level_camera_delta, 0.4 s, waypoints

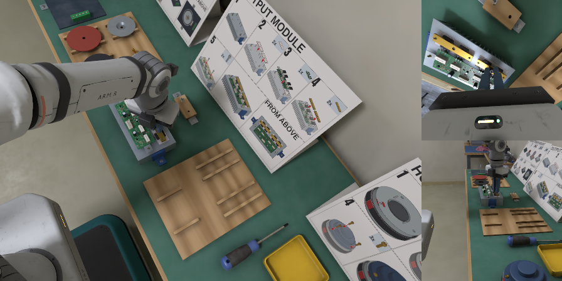R -70 665 328, 1 100 1, 93 0 -36, 8. Camera 1581, 10 91 40, 99 -11 0

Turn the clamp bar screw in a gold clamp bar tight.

R500500500500506500515
